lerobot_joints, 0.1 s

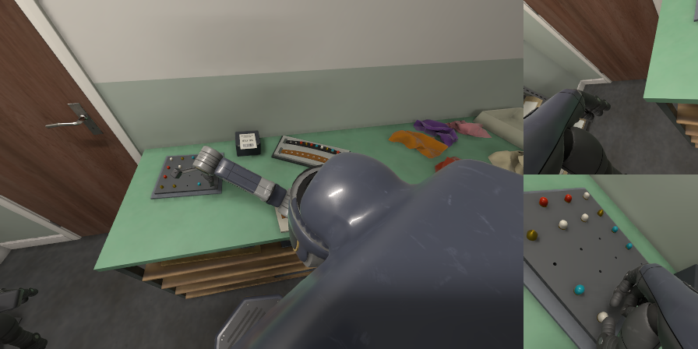R joints 47 39 -61 95 9 -86 44, 545 -277 37, -1 0 -100, 89 -45 -1, 6, tips 18 32 106, 18 62 108, 7 43 74, -10 40 66, -21 39 59. L joints 60 54 -67 124 40 -98 38, 442 220 150, 0 0 -100, -100 0 0, 96, tips 15 12 123, 21 -106 124, 4 -106 125, -13 -107 122, -28 -104 102. Torso joints 559. Base. Head -50 48. Camera 84 -60 598, 43 -51 -75, -76 -65 0
{"right_j1.pos": 47.4, "right_j2.pos": 38.9, "right_j3.pos": -61.0, "right_j4.pos": 95.1, "right_j5.pos": 9.3, "right_j6.pos": -86.5, "right_j7.pos": 44.5, "right_grip.pos": 6, "right_thumb_x.pos": 17.6, "right_thumb_y.pos": 31.8, "right_thumb_z.pos": 106.2, "right_index_x.pos": 18.1, "right_index_y.pos": 62.1, "right_index_z.pos": 107.8, "right_middle_x.pos": 6.6, "right_middle_y.pos": 43.1, "right_middle_z.pos": 73.9, "right_ring_x.pos": -10.1, "right_ring_y.pos": 40.0, "right_ring_z.pos": 66.2, "right_little_x.pos": -21.4, "right_little_y.pos": 38.6, "right_little_z.pos": 59.2, "left_j1.pos": 60.4, "left_j2.pos": 53.7, "left_j3.pos": -67.4, "left_j4.pos": 123.9, "left_j5.pos": 39.8, "left_j6.pos": -98.3, "left_j7.pos": 37.7, "left_grip.pos": 100, "left_thumb_x.pos": 15.0, "left_thumb_y.pos": 12.0, "left_thumb_z.pos": 123.1, "left_index_x.pos": 21.1, "left_index_y.pos": -105.7, "left_index_z.pos": 124.2, "left_middle_x.pos": 4.0, "left_middle_y.pos": -106.2, "left_middle_z.pos": 125.3, "left_ring_x.pos": -12.5, "left_ring_y.pos": -106.9, "left_ring_z.pos": 121.5, "left_little_x.pos": -28.1, "left_little_y.pos": -104.4, "left_little_z.pos": 102.2, "t1.pos": 558.7, "forward.pos": 0.0, "left.pos": 0.0, "turn_left.pos": 0.0, "pan.pos": -49.7, "tilt.pos": 48.2}

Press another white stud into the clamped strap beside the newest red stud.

{"right_j1.pos": 47.5, "right_j2.pos": 38.6, "right_j3.pos": -61.1, "right_j4.pos": 94.9, "right_j5.pos": 9.1, "right_j6.pos": -86.0, "right_j7.pos": 44.4, "right_grip.pos": 6, "right_thumb_x.pos": 17.9, "right_thumb_y.pos": 31.0, "right_thumb_z.pos": 106.1, "right_index_x.pos": 18.0, "right_index_y.pos": 61.7, "right_index_z.pos": 107.3, "right_middle_x.pos": 6.5, "right_middle_y.pos": 43.6, "right_middle_z.pos": 73.6, "right_ring_x.pos": -10.1, "right_ring_y.pos": 39.9, "right_ring_z.pos": 66.0, "right_little_x.pos": -20.9, "right_little_y.pos": 38.4, "right_little_z.pos": 58.9, "left_j1.pos": 60.4, "left_j2.pos": 53.7, "left_j3.pos": -67.4, "left_j4.pos": 123.8, "left_j5.pos": 39.8, "left_j6.pos": -98.3, "left_j7.pos": 37.7, "left_grip.pos": 100, "left_thumb_x.pos": 15.0, "left_thumb_y.pos": 12.0, "left_thumb_z.pos": 123.1, "left_index_x.pos": 21.1, "left_index_y.pos": -105.7, "left_index_z.pos": 124.2, "left_middle_x.pos": 4.0, "left_middle_y.pos": -106.2, "left_middle_z.pos": 125.3, "left_ring_x.pos": -12.5, "left_ring_y.pos": -106.9, "left_ring_z.pos": 121.5, "left_little_x.pos": -28.1, "left_little_y.pos": -104.4, "left_little_z.pos": 102.2, "t1.pos": 558.6, "forward.pos": -0.1, "left.pos": 0.1, "turn_left.pos": 0.0, "pan.pos": -49.6, "tilt.pos": 48.2}
